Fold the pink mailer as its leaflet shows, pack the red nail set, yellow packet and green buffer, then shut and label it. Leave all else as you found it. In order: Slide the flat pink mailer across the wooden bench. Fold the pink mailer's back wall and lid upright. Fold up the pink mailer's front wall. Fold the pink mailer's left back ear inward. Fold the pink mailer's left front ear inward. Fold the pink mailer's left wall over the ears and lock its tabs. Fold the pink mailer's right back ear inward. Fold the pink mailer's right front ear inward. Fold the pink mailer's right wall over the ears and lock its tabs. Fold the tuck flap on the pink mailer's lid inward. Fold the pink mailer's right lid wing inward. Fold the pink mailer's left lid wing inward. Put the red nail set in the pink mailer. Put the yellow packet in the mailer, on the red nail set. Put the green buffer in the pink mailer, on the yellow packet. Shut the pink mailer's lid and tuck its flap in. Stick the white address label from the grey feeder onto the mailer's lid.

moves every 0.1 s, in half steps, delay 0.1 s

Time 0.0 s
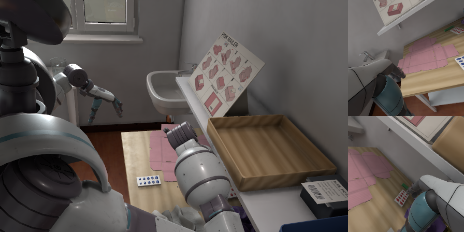C531 R541696476500600501585500552119t521486652i530630654m506630655e550660352 L434690558500600500415500447119t521513652i530370654m506370654e329673477

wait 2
B499502500
B498504499
B498506498
B497507498
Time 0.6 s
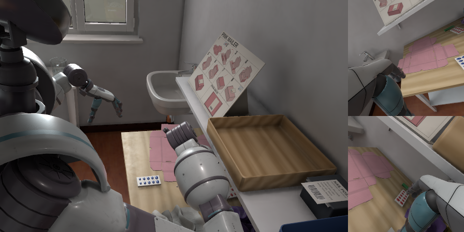C531 R540696477500600501585500552119t521486652i530630654m506630655e548660352 L433689559500600500415500448119t521513652i530370654m506370654e328673479

B496509498
B495511498
B494513497
B493515496
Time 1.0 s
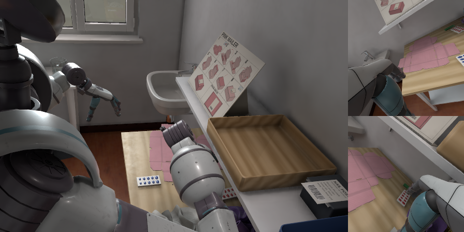C531 R536696479500600501586500551119t521486652i530630654m506630655e544660354 L430689562500600500414500448119t521513652i530370654m506370654e325673482

B493517496
B492518496
B491519496
B491521495
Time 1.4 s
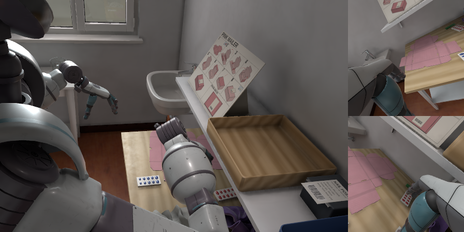C531 R531696482500600500586500550119t521486652i530630654m506630655e539660357 L426690566500600500414500449119t521513652i530370654m506370654e321673487

B490523494
B489525494
B489526494
B489527494
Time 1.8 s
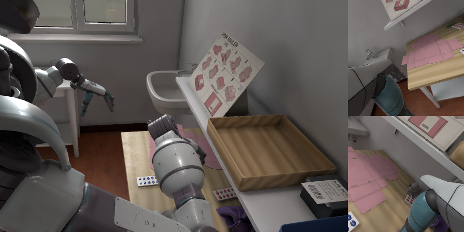C531 R523696487500600501587500549119t521486652i530630654m506630655e527660362 L419690573500600500413500451119t521513652i530370654m506370654e312673497

B488529493
B487530493
B486531493
B485533493
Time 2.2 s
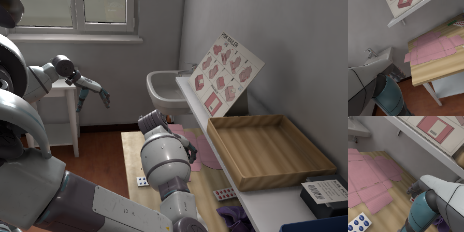C531 R514696493500600501588500547119t521486652i530630654m506630655e515660368 L412690581500600500412500453119t521513652i530370654m506370654e303673507

B485534492
B485535491
B485536491
B484536492
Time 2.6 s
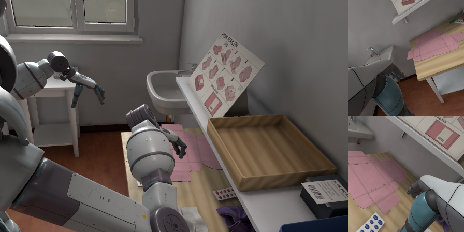C531 R503696501500600501589500545119t521486652i530630654m506630655e501660376 L404690591500600500411500455119t521513652i530370654m506370654e293673520

B484537492
B484538491
B483539491
B483540491
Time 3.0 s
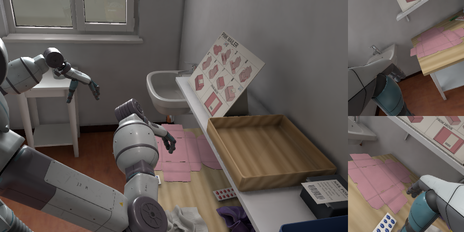C531 R492696509500600501591500542119t521486652i530630654m506630655e487660384 L395689602500600500410500457119t521513652i530370654m506370654e282673534

B483540490
B483540490
B482541491
B482541491
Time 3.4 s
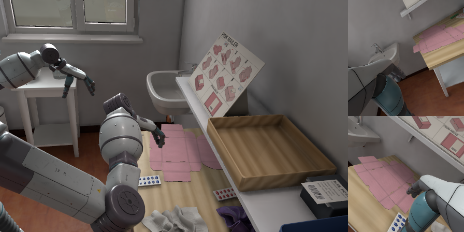C531 R480696518500600501592500540119t521486652i530630654m506630655e471660394 L386690614500600500408500460119t521513652i530370654m506370654e271673549

B482541490
B482541490
B482542490
B482542490
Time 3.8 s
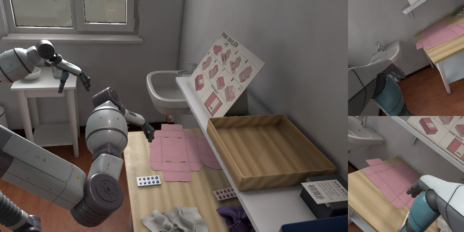C531 R468696528500600501593500537119t521486652i530630654m506630655e456660403 L377690627500600500407500463119t521513652i530370654m506370654e260673565

B482541490
B483540491
B483540491
B483540491
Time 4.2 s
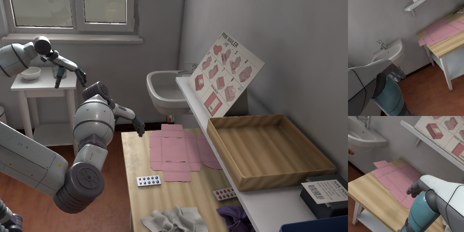C531 R457696538500600501594500534119t521486652i530630654m506630655e441660414 L368690639500600500406500465119t521513652i530370654m506370654e250673581

B483540491
B483539491
B483539491
B483538491
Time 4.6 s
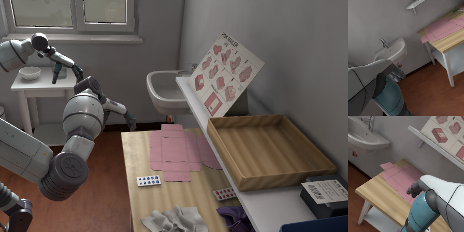C531 R446696548500600501595500532119t521486652i530630654m506630655e427660424 L360690652500600500405500468119t521513652i530370654m506370654e241673596

B484537491
B485536491
B485535492
B485534492
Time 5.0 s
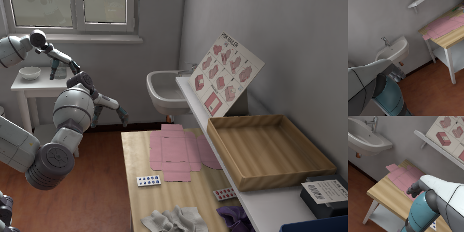C531 R436696557500600501596500529119t521486652i530630654m506630655e414660434 L354690663500600500405500470119t521513652i530370654m506370654e232673611

B486533492
B486531493
B487530493
B487529493
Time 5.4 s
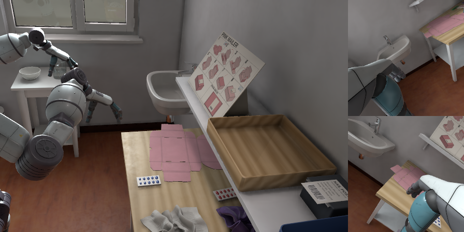C531 R428696566500600501596500527119t521486652i530630654m506630655e403660443 L348690673500600500404500472119t521513652i530370654m506370654e225673624

B488528493
B488527494
B489525494
B490523495
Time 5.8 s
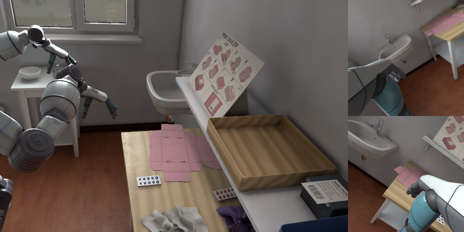C531 R421696573500600500597500525119t521486652i530630654m506630655e394660451 L343690682500600500403500474119t521513652i530370654m506370654e220673635

B491522495
B491520495
B492518495
B493517496
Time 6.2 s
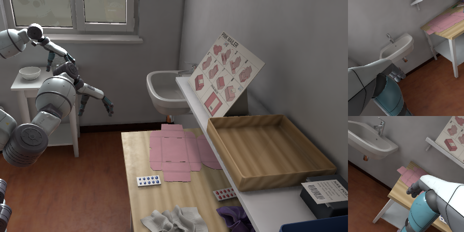C531 R416696579500600500597500524119t521486652i530630654m506630655e387660457 L340690689500600500403500476119t521513652i530370654m506370654e216673644

B493516497
B494514497
B495511497
B496509498
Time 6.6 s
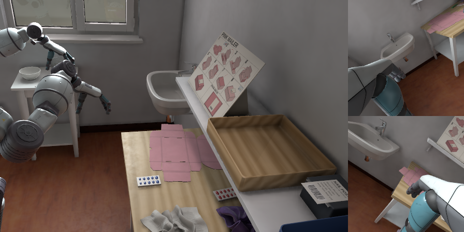C531 R413696583500600500597500523119t521486652i530630654m506630655e382660461 L337690694500600500403500477119t521513652i530370654m506370654e213673650

B496508498
B497506499
B498504499
B499503499
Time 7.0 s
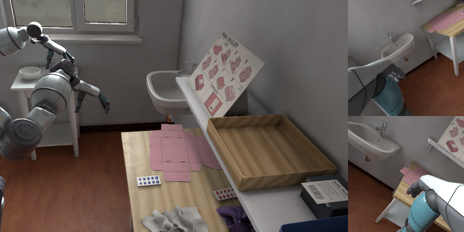C531 R411696584500600500597500523119t521486652i530630654m506630655e380660463 L336690696500600500403500477119t521513652i530370654m506370654e211673652

hold
hold
hold
hold
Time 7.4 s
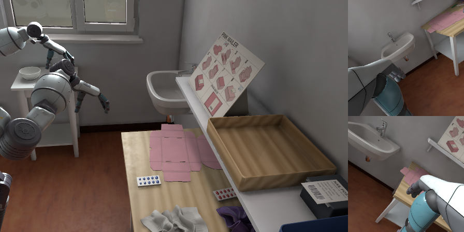C531 R411696584500600501597500522119t521486652i530630654m506630655e380660463 L336690696500600500403500477119t521513652i530370654m506370654e212673653

hold
hold
hold
L503502498
L508504494497500500500
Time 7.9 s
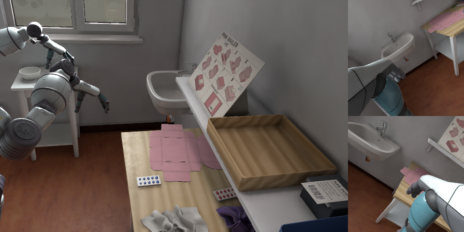C531 R411696584500600501597500522119t521486652i530630654m506630655e380660463 L336690696500600500403500477119t521513652i530370654m506370654e211673653

L512506493
L517506492496502498500e516510498
L522508489493502498500e523514498
L527512482492502499500e526516498
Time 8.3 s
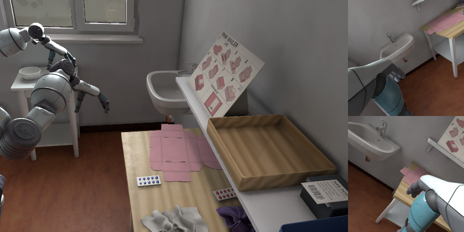C531 R411696584500600501597500522119t521486652i530630654m506630655e380660463 L340691694501600496402500478119t521513652i530370654m506370654e215675653

L532512479493502498500e529516498
L536510478493504498500e532516499
L541512474490504497500e536516498
L546514471489504498500e540518497
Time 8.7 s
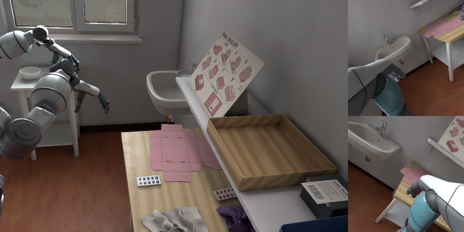C531 R411696584500600501597500522119t521486652i530630654m506630655e380660463 L348694688502599490402500481119t521513652i530370654m506370654e222679653

L549514468489504498500e545520496
L555512464488506497500e548522497
L560510460488506497500e553522498
L565506456488508497500e558520497
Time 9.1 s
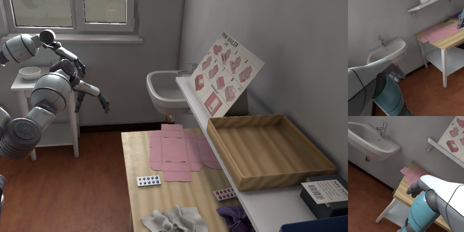C531 R411697584500600500597500522119t521486652i530630654m506630655e380661463 L360697680503598481401500484119t521513652i530370654m506370654e232683652

L568504454488508497500e562518496
L572500449489508496500e564516495
L572502443488510497500e566516495
L576496441488510497500e572512496
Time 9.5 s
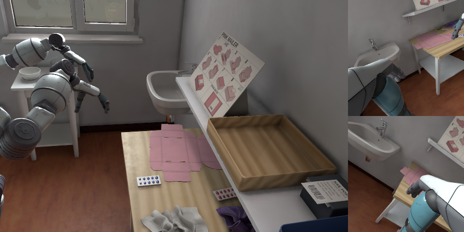C531 R411697584500600500597500522119t521486652i530630654m506630655e380660463 L373697671504596474400501490119t521513652i530370654m506370654e243686652

L577492440488512497500e575510496
L579486436489512498500e579506496
L580486433489512498500e581504494
L581478432490514497500e581500494
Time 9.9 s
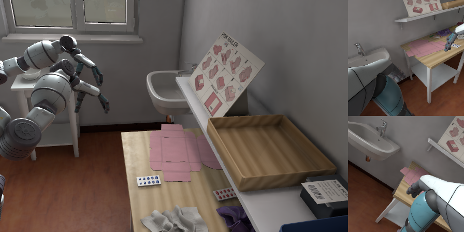C531 R411696584500600500597500522119t521486652i530630654m506630655e380660463 L392694655501593464400502500119t521513652i530370654m506370654e264688652

L577476430492514499500e582496496
L576472428492514499500e584492495
L576468425493514498500e584488495
L574464425494514499500e584482495
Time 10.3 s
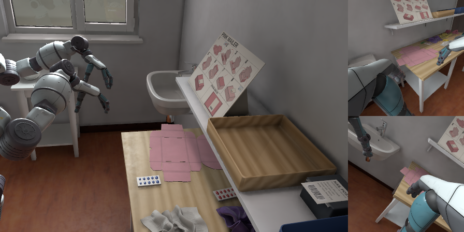C531 R411696584500600500597500522119t521486652i530630654m506630655e380661463 L407689641498591459401502510119t521513652i530370654m506370654e278687651

L569462426497514500500e584478495
L568458427497516500500e582474493
L563460428497516500500e580472493
L560456430500514500500e578468494
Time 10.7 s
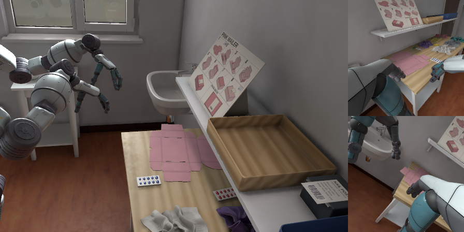C531 R411696584500600500597500522119t521486652i530630654m506630655e380660463 L424679623492590457403502523119t521513652i530370654m506370654e301680650

L556456431500512500500e575466494
L552454433500514500500e572462493
L548452437503514500500e571460494
L544452439506512501500e566458495
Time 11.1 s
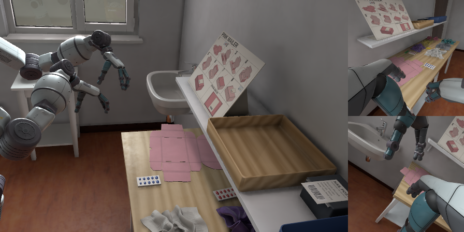C531 R411696584500600500597500522119t521486652i530630654m506630655e380660463 L434671610487590459405501532119t521513652i530370654m506370654e314674649

L540456443506510501500e561456494
L536454445504510499500e558454494
L533456450506510501500e554454492
L528462454506510501500e551456492
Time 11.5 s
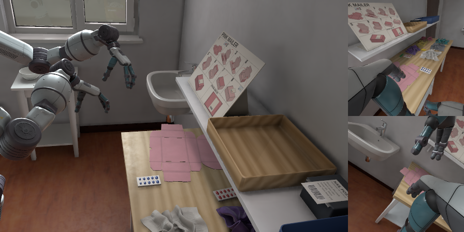C531 R411696584500600501597500522119t521486652i530630654m506630655e380660463 L443661598483592465408498540119t521513652i530370654m506370654e328664648

L529460458506508501500e548454494
L525462464507506500500e544454495
L522466466507506500500e540458493
L519466468507506500500e535460494
